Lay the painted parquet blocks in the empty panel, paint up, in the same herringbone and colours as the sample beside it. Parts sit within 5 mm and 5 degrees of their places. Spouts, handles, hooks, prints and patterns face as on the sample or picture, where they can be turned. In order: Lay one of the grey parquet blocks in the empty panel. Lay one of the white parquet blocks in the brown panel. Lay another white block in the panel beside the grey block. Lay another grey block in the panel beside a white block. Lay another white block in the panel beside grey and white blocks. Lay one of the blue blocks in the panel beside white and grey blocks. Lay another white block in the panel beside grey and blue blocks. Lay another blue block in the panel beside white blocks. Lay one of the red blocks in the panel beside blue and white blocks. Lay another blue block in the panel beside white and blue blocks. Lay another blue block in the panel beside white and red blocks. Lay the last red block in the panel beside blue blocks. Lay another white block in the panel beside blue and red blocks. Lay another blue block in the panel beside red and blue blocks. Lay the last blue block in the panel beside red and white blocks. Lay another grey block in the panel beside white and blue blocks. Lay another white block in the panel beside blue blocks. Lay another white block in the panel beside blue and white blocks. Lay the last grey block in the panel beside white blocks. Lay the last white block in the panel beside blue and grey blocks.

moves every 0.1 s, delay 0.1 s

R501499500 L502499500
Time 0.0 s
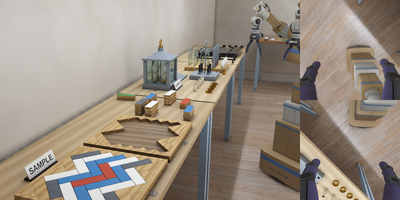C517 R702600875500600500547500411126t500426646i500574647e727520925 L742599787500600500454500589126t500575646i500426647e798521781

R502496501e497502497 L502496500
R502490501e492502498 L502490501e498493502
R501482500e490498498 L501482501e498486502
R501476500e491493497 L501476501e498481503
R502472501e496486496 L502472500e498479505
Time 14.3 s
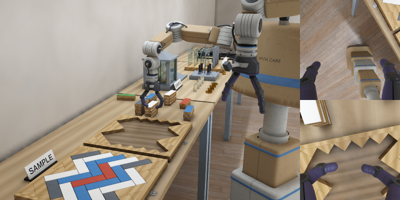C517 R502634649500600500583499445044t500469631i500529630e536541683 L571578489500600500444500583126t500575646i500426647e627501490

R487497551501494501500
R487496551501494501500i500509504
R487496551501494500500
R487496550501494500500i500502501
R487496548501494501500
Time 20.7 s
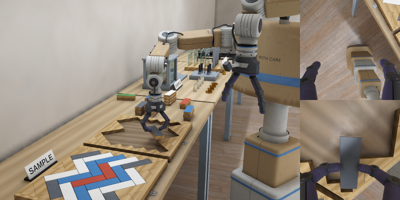C517 R506642586501600500594499533032t500474631i500523631e522548633 L571578489500600500444500583126t500575646i500426647e627500489

R508506464500494501500
R506507476499496501500
R503508489499498500500
R502506497500499500500
hold
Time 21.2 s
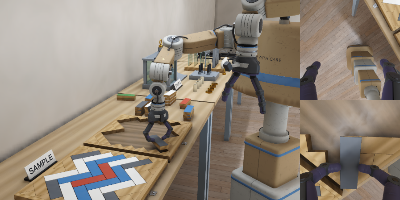C517 R508647571501600500591499541032t500474631i500523631e527552616 L571578489500600500444500583126t500575646i500426647e627500489

hold
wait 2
R501498501
R500498502
hold
hold
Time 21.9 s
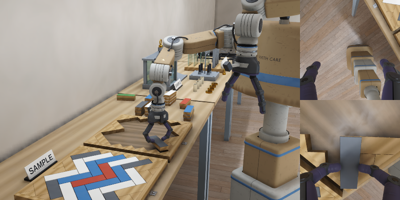C517 R508647571500600500591500541032t500474631i500523631e527552615 L571578489500600500444500583126t500575646i500426647e627500489

hold
R502500501
R503502502
R503503502
R502503501
R502503500
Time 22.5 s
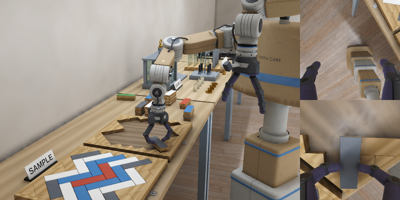C517 R508649572500600500591500541032t500474631i500523631e527553615 L571578489500600500444500583126t500575646i500426647e627500489

R502503500
R502504501
R502503500
R502503500
R502503500
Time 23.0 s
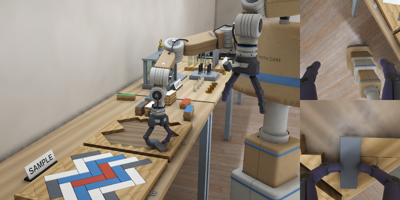C517 R508652571500600500591500541032t500474631i500523631e527555614 L571578489500600500444500583126t500575646i500426647e627500489

R502502500
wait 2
Rt500507497i500488495
Rt500503499i500496498
Rt500499500i500501500
Rt500497500i500503500
R502498501t500494500i500506500
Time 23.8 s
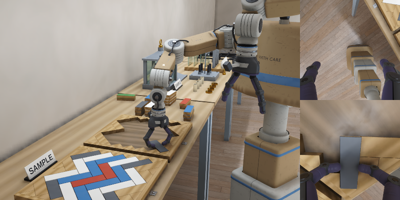C517 R508653571500600500591500541032t500474631i500523631e528556614 L571578489500600500444500583126t500575646i500426647e627500489

Ri500508500
hold
Rt500499499i500503499
R501498501
R502494502
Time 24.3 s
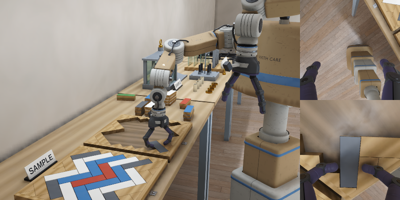C517 R508653571500600500591500541046t500468630i500531631e528556614 L571578489500600500444500583126t500575646i500426647e627500489

R502488505
R503485515499502500500
R504484526499504500500
R506488539500505500500e489489539
R507491548501507500500
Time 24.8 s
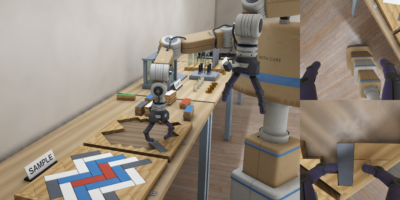C517 R509648577500600499592500538046t500469630i500531630e524552623 L571578489500600500444500583126t500575646i500426647e627500489

R508493552501507500500
R508493553500507499500
R508494553500508499500
R508494551500508499500
R508494552501508500500
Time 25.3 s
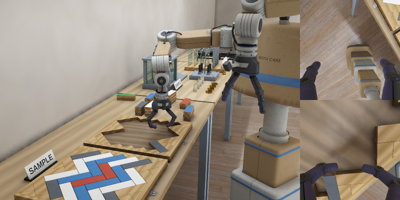C517 R513644605500600499597501525046t500469630i500531630e523549652 L571578489500600500444500583126t500575646i500426647e627500490

R508493553501507500500
R507493553500507499500
R507494551500508499500
R507494551501508500500
R508493552501507500500
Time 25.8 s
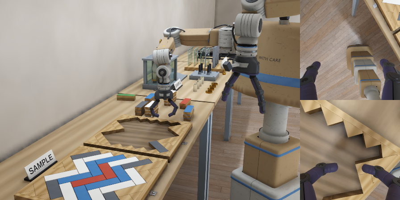C517 R517641634500600499599500511046t500469630i500531630e533547680 L571578489500600500444500583126t500575646i500426647e627500490

R508493552501507500500
R507493551501508500500
R507493552500508500500
R508494552500507500500
R508495552501507500500
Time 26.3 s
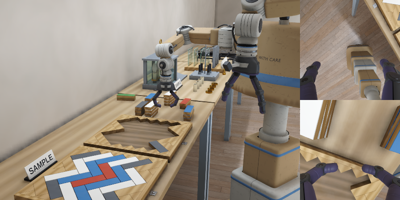C517 R521638663500600499600500496046t500469630i500531630e553547700 L571578489500600500444500583126t500575646i500426647e627500489

R507495551501508500500
R507496551500508500500
R508497553500508500500e524489511
R508497553501508501500e519485507
R507497552501507501500e515492505
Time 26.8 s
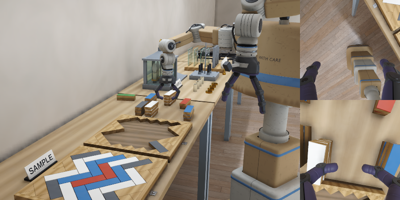C517 R525637693501600499598499481046t500469630i500531630e570544709 L571578489500600500444500583126t500575646i500426647e627500489

R507497552501507500500
R507497552501508500500
R507497552501508501500
R508498552501508501500
R508498550501507500500
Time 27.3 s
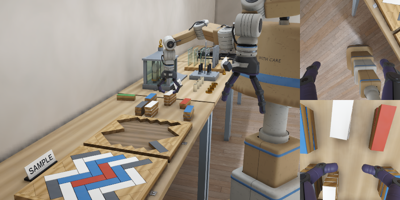C517 R529636722500600499594500467046t500469630i500531630e576541711 L571578489500600500444500583126t500575646i500426647e627501490

R507498546501507500500
R506501538501506500500
R505504529501504500500
R503505518501503501500
R501505508
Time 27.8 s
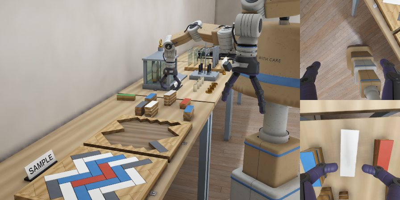C517 R532637745500600499590499457046t500469630i500531630e567543708 L571578489500600500444500583126t500575646i500426647e627501490

R501503502
hold
hold
hold
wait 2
R502498498
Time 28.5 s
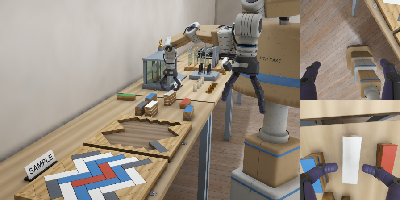C517 R532639747500600500589500455046t500469630i500531630e566545708 L571578489500600500444500583126t500575646i500426647e627501490

hold
hold
R502498499
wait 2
R502503498
R503508498
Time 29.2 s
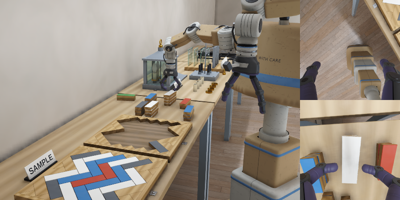C517 R532640747500600500589500455046t500469630i500531630e566545708 L571578489500600500444500583126t500575646i500426647e627501490

R503509498
R502507499
hold
R501499499
hold
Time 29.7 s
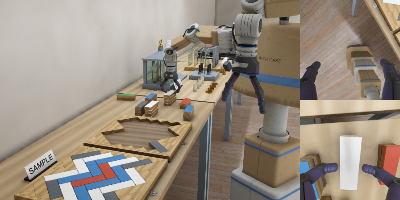C517 R533644746500600500589500455046t500469630i500531630e566546708 L571578489500600500444500583126t500575646i500426647e627501490

hold
Rt500507500i500495500
hold
Rt500506500
Rt500503500i500495500
Rt500497500i500495500
Rt500499500i500498500
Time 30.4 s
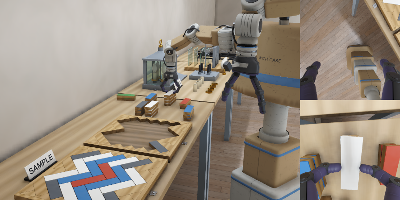C517 R533644746500600500589500455034t500475630i500526630e566546708 L571578489500600500444500583126t500575646i500426647e627501490

Rt500502499i500496498
R502494497i500498499
R502490492t500505499i500496499
R501488481500497499500i500496499
R500487469500494499500t500505498i500494498e516494506
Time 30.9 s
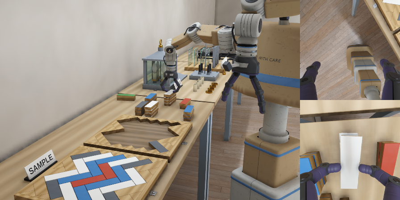C517 R533642744500600500590500456033t500475630i500524630e568545708 L571578489500600500444500583126t500575646i500426647e627501490

R499488457500492500500t500505498i500492497e521494507
R499490449499491500500i500491497e518495506
R499490447499490500500t500506497i500490496
R498491445499489500500t500507497i500489496
R498493445499490500500
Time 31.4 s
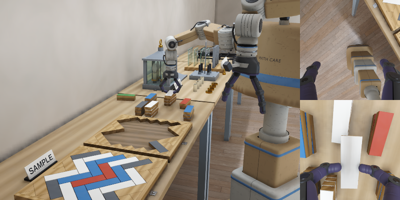C517 R531637721500600501595500470032t500475630i500524631e578541712 L571578489500600500444500583126t500575646i500426647e627501490

R498494444499490500500t500508497i500488495
R498496444499489500500t500509496i500487494e482497494
R499499444499489499500i500486494e478499494
R500503445499490499500
R499504445499490500500
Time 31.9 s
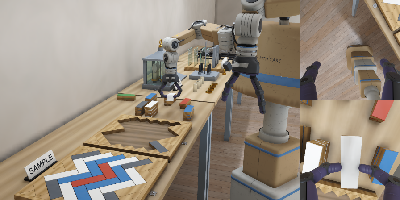C517 R528635688500600501600500492032t500475630i500524631e572540710 L571578489500600500444500583126t500575646i500426647e627501490

R498504446499490500500
R498504445499490500500
R499505445499490500500
R499505446500490500500
R498504445500490500500
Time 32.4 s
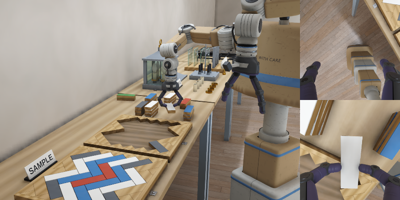C517 R526639658500600500599500511032t500475630i500524631e553545701 L571578489500600500444500583126t500575646i500426647e627501490

R498504447499490500500e463511461
R498504446499489500500e465508457
R498504447500490500500
R499504447500490500500
R499504449499490500500e477500451
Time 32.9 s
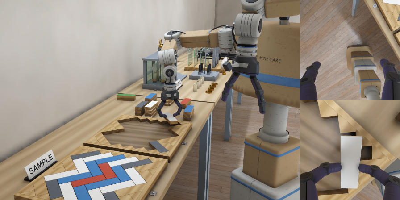C517 R524642628500600500595500530032t500475630i500524631e533551679 L571578489500600500444500583126t500575646i500426647e627500490

R499506460499492500500e484497458
R499507470500495501500
R501508482500497500500
R502507492499498500500
R501503498
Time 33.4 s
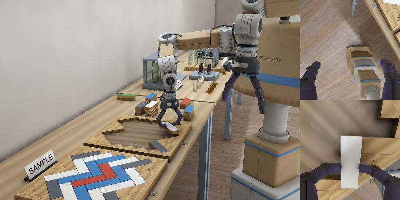C517 R523647611501600500591499541032t500475630i500524631e524553658 L571578489500600500444500583126t500575646i500426647e627500489

hold
hold
hold
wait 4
R501500501
R502502500
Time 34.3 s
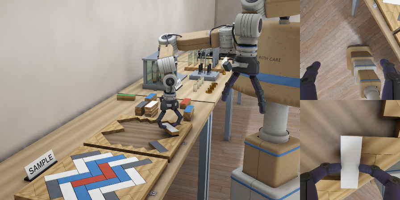C517 R523647611500600499591500541032t500475630i500524631e525554658 L571578489500600500444500583126t500575646i500426647e627500489

R502503500
R502503500
R501503500
R501503499
R502503499
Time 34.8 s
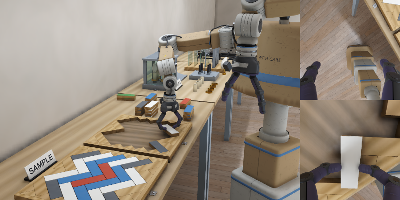C517 R523650611500600499591500541032t500475630i500524631e525555658 L571578489500600500444500583126t500575646i500426647e627500489

R503503500
R503503500
R503503499
R502502499
hold
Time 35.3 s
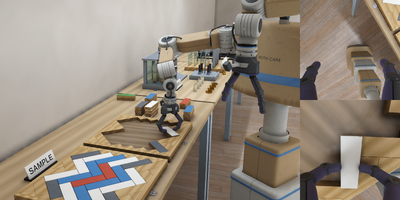C517 R523653610500600499591500541032t500475630i500524631e525556657 L571578489500600500444500583126t500575646i500426647e627500489

hold
Rt500507497i500489496
Rt500503499i500496499
R502498500t500499500i500501500
Rt500497500i500503500
Rt500494501i500506500
Rt500494500i500506500
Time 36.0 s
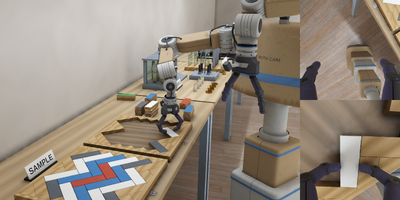C517 R523653610500600499591500541035t500473631i500526631e525557657 L571578489500600500444500583126t500575646i500426647e627500489

R501498500501500500500
Rt500499499
hold
R501494501
R500489503500501501500
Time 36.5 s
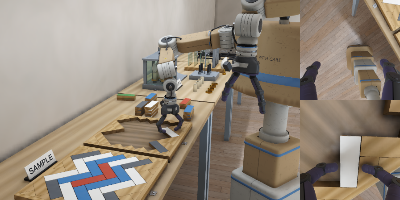C517 R523653611500600500591499541045t500469630i500530631e525557657 L571578489500600500444500583126t500575646i500426647e627500489

R498485512500504501500
R495483524500507500500
R491485536500511500500
R489489544500514500500
R488491549500515500500
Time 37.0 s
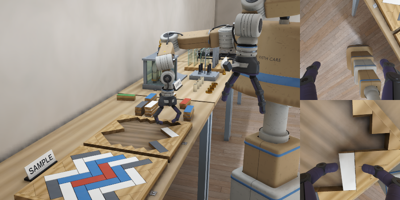C517 R520646623500600500596500529045t500469630i500531631e527552668 L571578489500600500444500583126t500575646i500426647e627500489

R487491550500515500500
R487491549500515500500
R487491549501515500500
R487491548501515500500
R487491549500515500500
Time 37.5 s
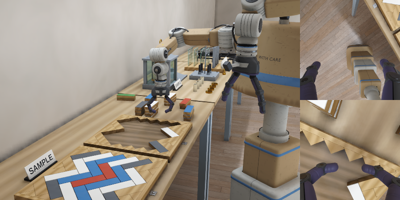C517 R512641651500600500600500500045t500469630i500531631e539548688 L571578489500600500444500583126t500575646i500426647e627500489

R487491549500515500500
R487490550501515500500
R488491547501514501500
R489492543501513501500
R491496536501511500500
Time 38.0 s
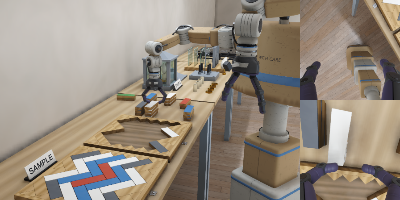C517 R505637678500600500596500472045t500469630i500531631e549546698 L571578489500600500444500583126t500575646i500426647e627500489

R493500528501509500500
R496503517501505501500
R499505507500502501500
R501503502
hold
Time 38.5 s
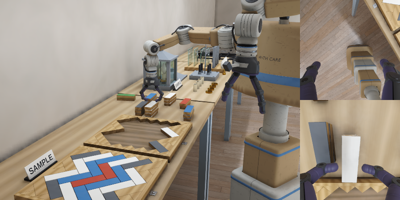C517 R502639689500600500592499461045t500469630i500531631e550546698 L571578489500600500444500583126t500575646i500426647e627500489

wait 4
R501498499
hold
hold
R502498499
hold
R502499500
R502504500
R502509499
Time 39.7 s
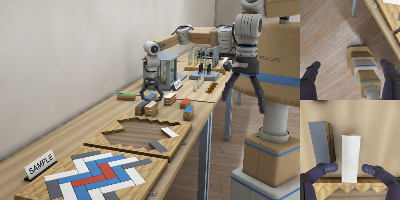C517 R502639689500600500592500461045t500469630i500531631e550546698 L571578489500600500444500583126t500575646i500426647e627500489

R502509499
R502506500
R501502500
hold
R502499499
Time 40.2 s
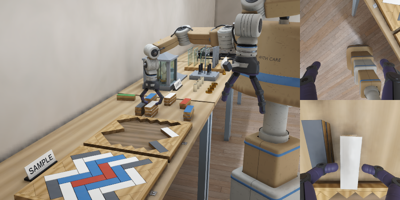C517 R502644689500600500592500461045t500469630i500531631e549547697 L571578489500600500444500583126t500575646i500426647e627500489

hold
Rt500507500i500495500
hold
Ri500495500
Rt500503500i500495500
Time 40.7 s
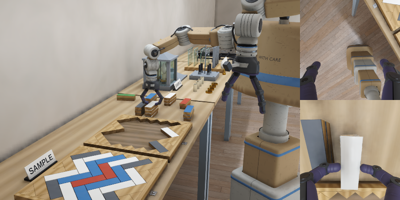C517 R502644688500600500592500462036t500475630i500527631e549547697 L571578489500600500444500583126t500575646i500426647e627500489

Rt500499499i500497499
Rt500501498i500495497
R502497500t500503498i500494497
R502493499
R502489496501501500500i500496499
R502488485501504500500t500504499i500495499
R504489472500506500500i500494499
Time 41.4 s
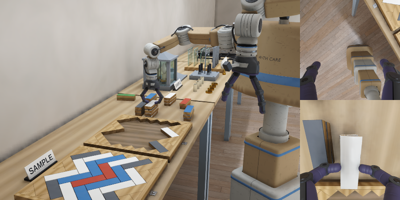C517 R502642688500600500592500461033t500475630i500524630e549547698 L571578489500600500444500583126t500575646i500426647e627500489

R505493459500509500500t500505498i500492498
R505498451500511500500t500506498i500491497
R506501448500512500500t500507497i500490496
R506501447499512500500i500489496
R506501447499512500500t500508497i500488495
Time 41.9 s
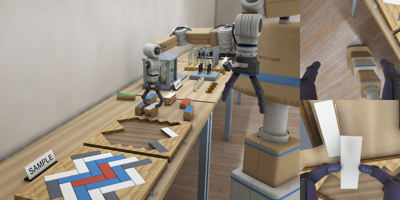C517 R504640666500600501584501445032t500475630i500524631e544548693 L571578489500600500444500583126t500575646i500426647e627500489

R507501447500512499500
R506501447500512500500t500509496i500486494
R506501448499512500500e478505464
R506501448499512500500e480504462
R506501447499512500500e481503458
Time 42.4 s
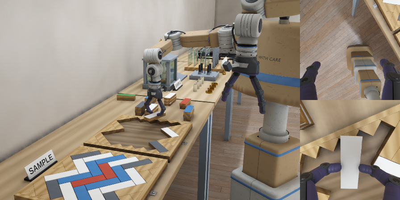C517 R506642636500600501569500428032t500475630i500524631e532551677 L571578489500600500444500583126t500575646i500426647e627500489

R506501448499512500500e483500455
R506501447500512500500e485498450
R506501451500512500500e489501451
R506501452499511500500e493501454
R505503462499509500500e496500460
